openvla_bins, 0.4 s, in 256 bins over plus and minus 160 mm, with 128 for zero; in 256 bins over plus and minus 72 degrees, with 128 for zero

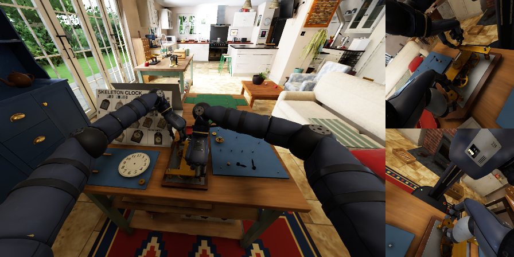R 31 161 494, 0 80 60, -17 59 -79, 16, tips 16 31 124, 24 62 125, 6 63 125, -10 42 56, -22 41 51. L -78 51 640, 0 80 60, -87 -29 39, 29, tips 14 -25 124, 24 -69 125, 6 -69 125, -10 -40 66, -22 -39 59. Base. Camera 510, 0 -80 -60

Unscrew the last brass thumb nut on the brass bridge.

128 128 128 128 128 128 4 127 124 129 128 129 129 129 129 128 128 128 128 128 128 128 128 128 128 128 128 128 65 129 125 128 128 130 128 128 130 128 128 128 128 128 128 128 128 128 128
